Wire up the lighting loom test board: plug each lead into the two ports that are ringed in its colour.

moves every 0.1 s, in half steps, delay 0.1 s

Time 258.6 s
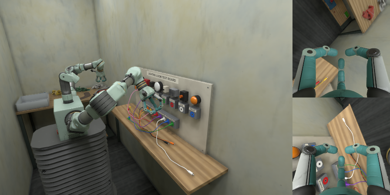C519 R515595451551581470431559541022t500481633i516509633m484510632e453566409 L379595664479581555471441576022t500519633i516491632m483491633e322563626

hold
B500495500
B500487500
B500477500
B500469501
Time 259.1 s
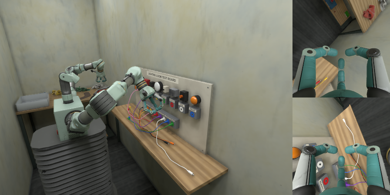C519 R517595449551581469431559541022t500481633i516509633m484510632e456566405 L380595662479581555471442576022t500519633i516491632m483491633e325563622

B501460501
B501453501
B501446500
B500440501
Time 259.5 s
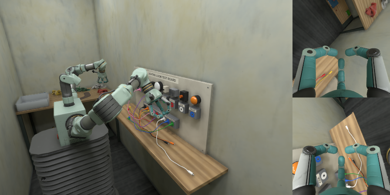C519 R525595434551581470430559541022t500481633i516509633m484510632e462566394 L388595647479581555471441576022t500519633i516491632m483491633e331562610

L497496496 B501435501
B501431501
B501428501
B501425501
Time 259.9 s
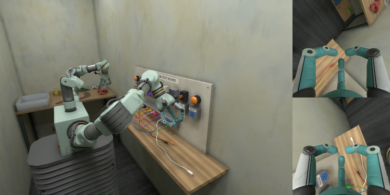C519 R541595408551581470430559541022t500481633i516509633m484510632e479566365 L403595620479581555471441576022t500519633i516491632m483491633e347563581

B501425501
B501426501
B500428501
B500430501
